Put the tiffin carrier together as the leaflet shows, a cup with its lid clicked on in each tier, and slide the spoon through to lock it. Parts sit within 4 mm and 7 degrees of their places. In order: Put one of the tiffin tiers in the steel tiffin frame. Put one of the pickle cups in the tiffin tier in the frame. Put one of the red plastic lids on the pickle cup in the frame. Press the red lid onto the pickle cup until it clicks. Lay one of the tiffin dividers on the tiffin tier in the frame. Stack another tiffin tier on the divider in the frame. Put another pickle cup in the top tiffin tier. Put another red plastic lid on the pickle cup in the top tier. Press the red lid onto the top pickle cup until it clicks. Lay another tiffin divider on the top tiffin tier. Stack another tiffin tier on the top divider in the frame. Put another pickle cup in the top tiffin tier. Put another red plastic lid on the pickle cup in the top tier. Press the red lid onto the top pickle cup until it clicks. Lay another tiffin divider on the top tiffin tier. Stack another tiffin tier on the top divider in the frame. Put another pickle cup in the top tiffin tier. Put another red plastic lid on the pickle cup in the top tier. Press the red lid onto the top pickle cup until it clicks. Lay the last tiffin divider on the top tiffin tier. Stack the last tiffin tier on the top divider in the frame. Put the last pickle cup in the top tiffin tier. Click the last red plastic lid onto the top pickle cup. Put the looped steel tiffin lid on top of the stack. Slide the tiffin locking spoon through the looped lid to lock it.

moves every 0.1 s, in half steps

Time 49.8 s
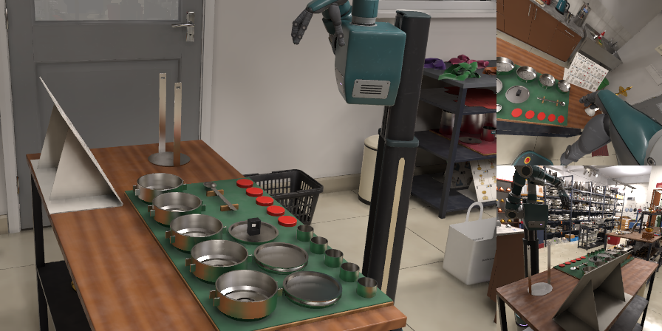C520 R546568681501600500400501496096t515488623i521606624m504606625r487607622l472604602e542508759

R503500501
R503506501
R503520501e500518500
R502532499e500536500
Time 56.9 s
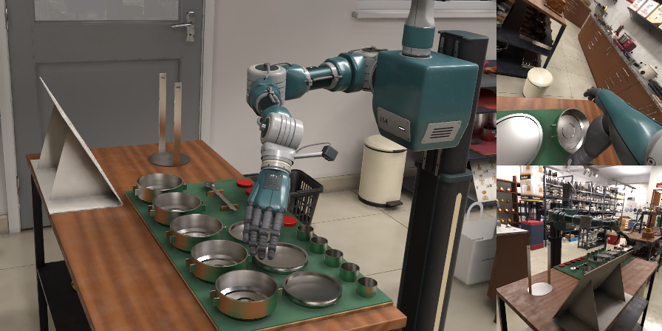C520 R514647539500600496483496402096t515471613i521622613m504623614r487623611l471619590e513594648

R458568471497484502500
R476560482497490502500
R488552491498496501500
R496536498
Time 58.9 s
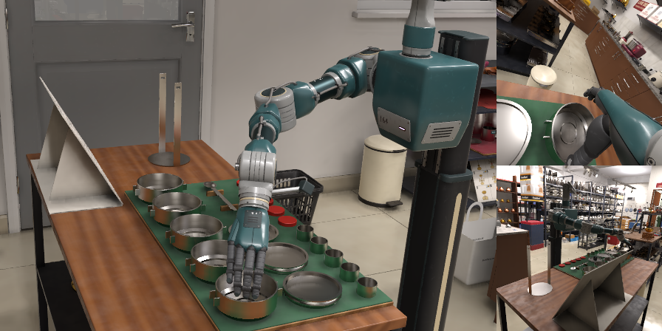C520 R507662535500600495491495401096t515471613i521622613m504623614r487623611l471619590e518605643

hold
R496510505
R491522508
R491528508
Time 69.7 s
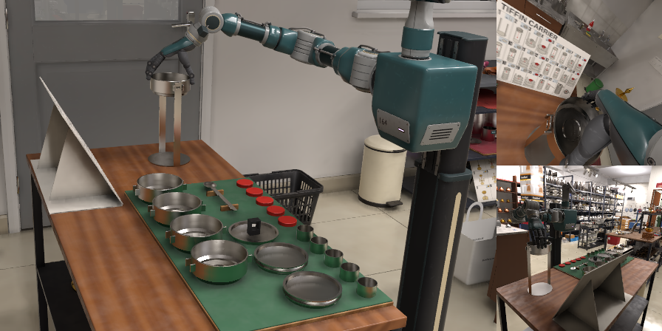C520 R441617752493600495400492497096t515481619i521614620m504614622r487611620l472604602e548589771

R503572498
R505582497
R503582498498498501500
R503582498
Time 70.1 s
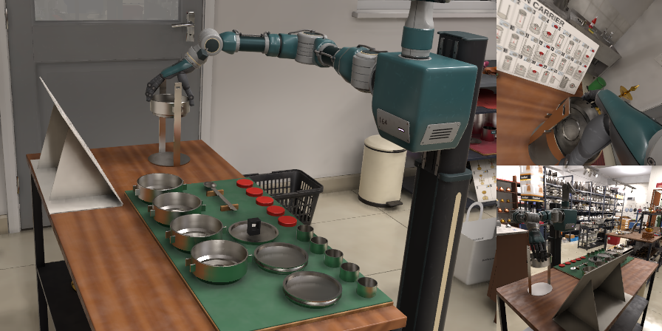C520 R441634752492600494400492496096t516480619i521613620m504614622r487611620l472604602e551589772

R502582499
R502582496
R502580496
R502580496
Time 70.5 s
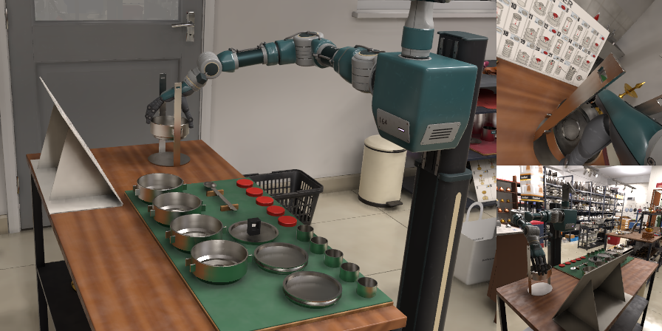C520 R441653752492600494400492497096t516480619i521613620m504614622r487610620l472604602e549589771

R503578498
R503564498
R502546496t496517504m501489502
R503526498
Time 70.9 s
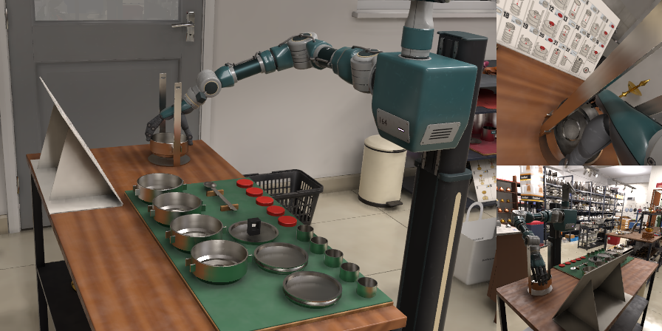C520 R441666752492600494400492497096t515480619i521613620m504614622r487610620l472604602e546591770

R503512498
hold
hold
hold
hold
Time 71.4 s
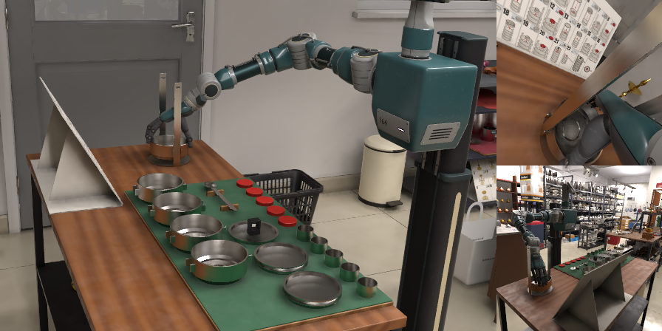C520 R441667752492600494400492497096t515480619i521613620m504613622r487610620l472604602e545591769

hold
hold
R503504498
R503510498
R503512498
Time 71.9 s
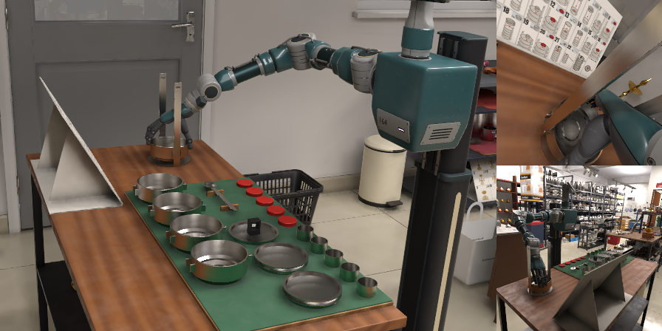C520 R441668752492600494400492497096t515480619i521613620m504613622r487610620l472604602e545591769

R503510498
R503508498
R503506498t495517504
hold
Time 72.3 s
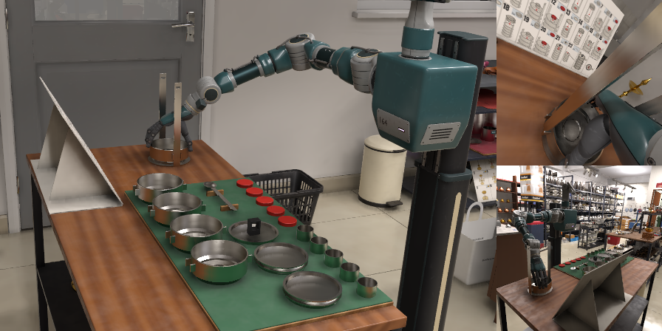C520 R441670752492600494400492497096t515480619i521613620m504613622r488610620l472604602e544592769

R503502498
hold
hold
R503498498
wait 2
R503498498
R503496498500500500500
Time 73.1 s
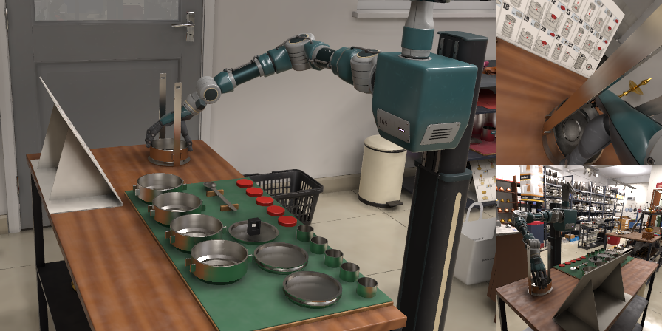C520 R441670752493600495400492497096t515480619i521613620m504613622r488610620l472604602e544592769

hold
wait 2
Rt496517504i498482505r502490503
R503498498t497508502i499492503m500495501r501495501
Rt500499500i500501500m500501500r500501500
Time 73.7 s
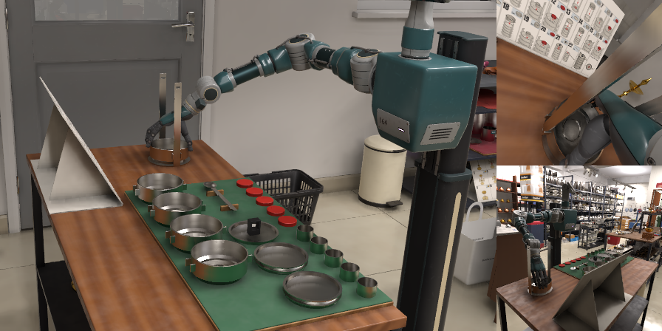C520 R441670752493600495400493497096t515480619i521614620m504614622r487611620l472604602e544592769

Rt500499499i500501499m500501499r500501499l500501499
R502498496t500498499i500501499m500501499r500501499l500502498
Rt500498499i500501499m500501499r500501499l500503498
Rt499497499i500503498m500503498r500503498l500504497
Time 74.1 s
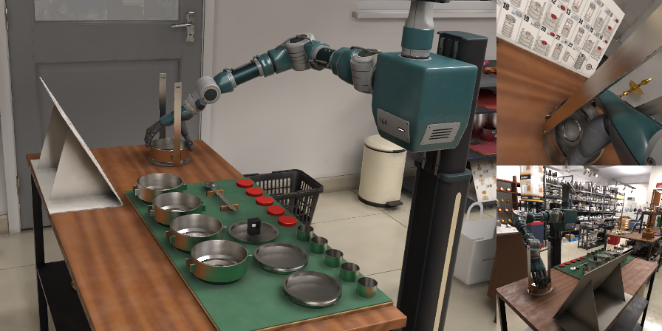C520 R441670752493600495400493497096t515477617i521616619m504616620r487613619l472607600e544592769

Rt500494495i500505496m500506495r500510493l500510492
Rm500505496r500507494l500510492
Rt500498498r500505496
Rt500501500
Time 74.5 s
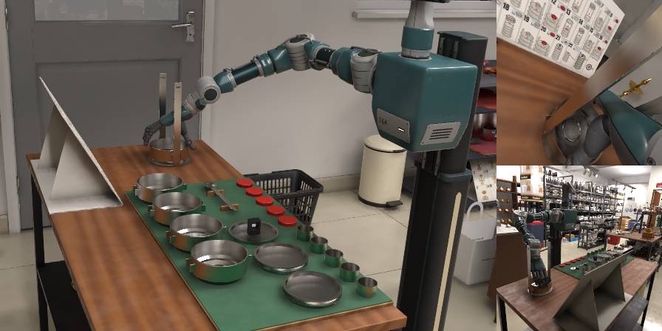C520 R441670752493600495400493497096t515471614i522620615m504622616r487621612l472618592e544592769

R504490500
R504480500
R504470500
R503468498
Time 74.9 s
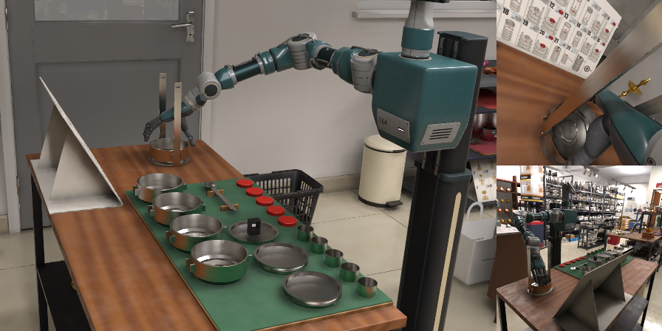C520 R441666752493600495400493497096t515472614i522620615m504622616r487622612l472618592e545591769

R502474496
R503484498
hold
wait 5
Rt500501501i500500501
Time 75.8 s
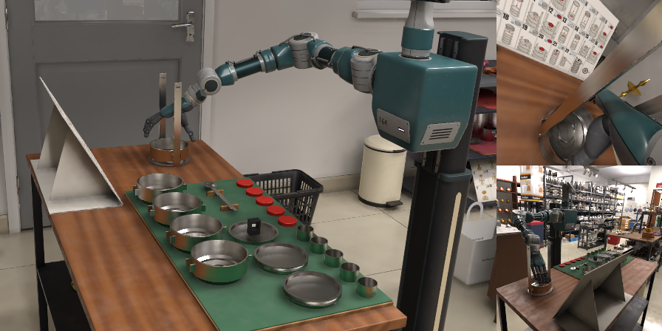C520 R441663752493600495400493497096t515473614i522620615m504622616r487622612l472618592e546591770

Rt500503503i500496504m500497502r500491503l500499501
Rt502508506i501491507m501493505r500457504l501479512
Rt502512507i502489507m502488507r502427479l504444510
Rt501512506i502489506m502488507r503435455l507428482
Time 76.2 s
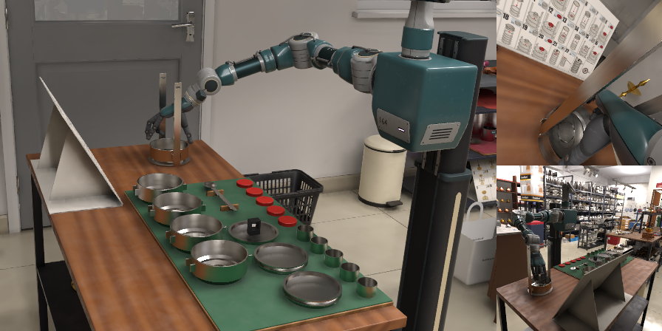C520 R441663752493600495400493497096t517482621i523611622m505612622r486556603l472574605e546591770

Rt499508503r505467457l506449456
Rr502493479l504479462
Rt499501500r500499494l501498484
Rr500500495l501500495
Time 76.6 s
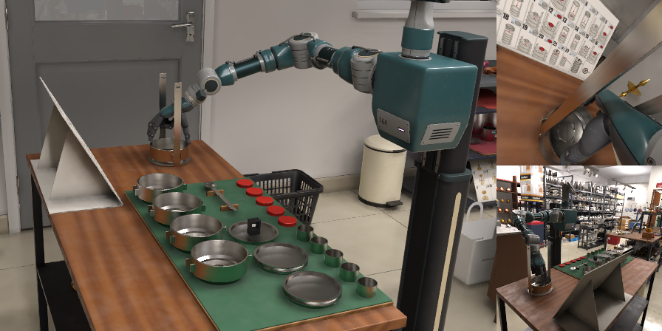C520 R441663752493600495400493497096t516488623i524606624m506607625r490540570l478538563e546591770

Rl501501497
hold
hold
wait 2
R502476496
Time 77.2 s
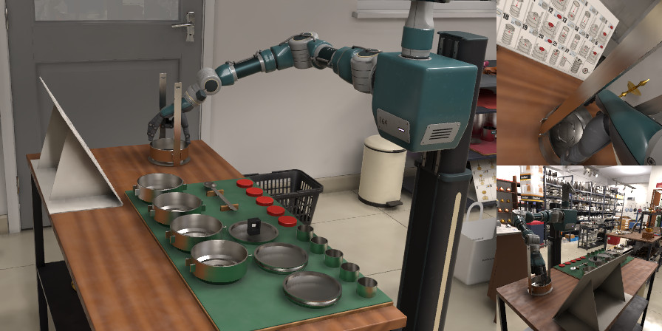C520 R441663752493600495400493497096t515488623i524606624m506607625r490540567l479539560e546591770

R502450496
R502420499501500502500
R502400499
R502388499
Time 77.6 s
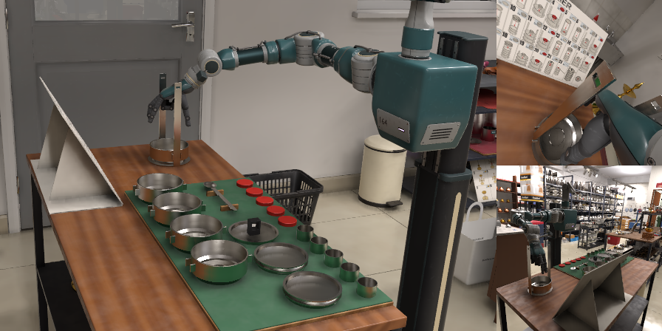C520 R441645752492600495400492497096t515488623i524606624m506607625r490540567l479539560e550589771

R502388496
R503388498
R502388499
R502388499
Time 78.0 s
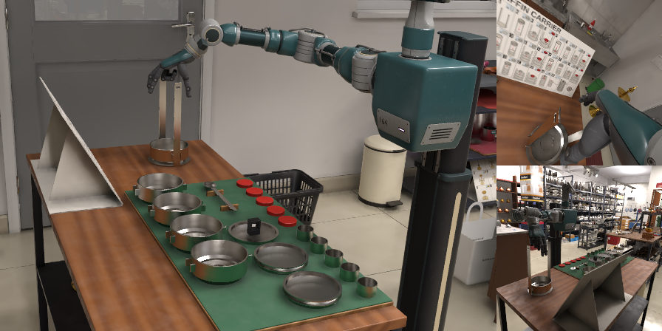C520 R441622752492600495400492496096t515488623i524606624m506607625r490540567l479539560e550588772

R505392493t500508501i500493501m500497500
R514412473500496500500t500514501i500488501m500491500
R526438453500492500500t499516501i500485501m500488500
R538466427502486499500t499514500i500487500m500488500
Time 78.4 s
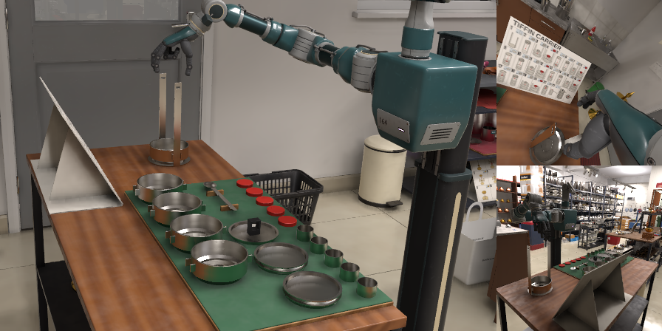C520 R444606745492600494401492492075t515503624i524591625m506596625r490540567l479539560e547588770

R548486407502482499500t500507500i500488500m500488500
R553498400502480499500t500506500i500495500m500488500
R553500400500480500500i500499500m501500500
R553504400500480500500t500511500i500497500m500499500r500501498l500500499
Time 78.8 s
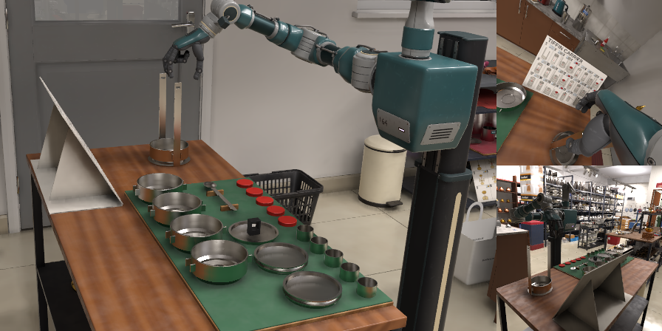C520 R455605724493600495403492478059t515511624i524584625m507587625r490540567l479539560e549587771

R553506400500480500500t500502500i500498500m500497500r500500499
R554508399499480498500t500505500i500496500
R555512400499478498500t500497500i500499500m500496500
R554516401502480499500t500497500i500501500l500500501
